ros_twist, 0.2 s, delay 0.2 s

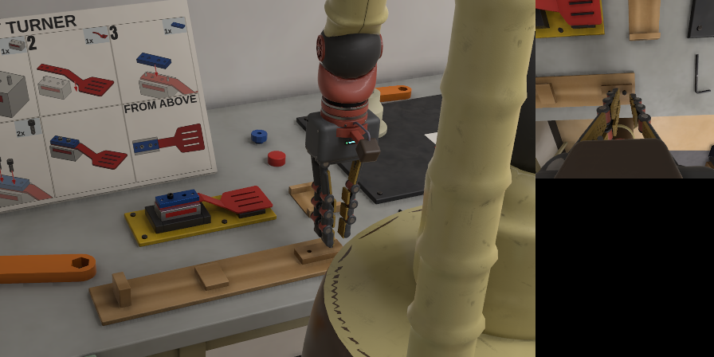R 435 -248 879, -1 1 -100, -37 -93 -1, 20. Camera -262 595 1594, 61 -61 -51, -70 -72 3

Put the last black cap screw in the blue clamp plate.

twist: {linear: {x: 0.000, y: -0.003, z: -0.021}, angular: {x: 0.00, y: 0.00, z: 0.00}}
gripper: {position: 0.020}
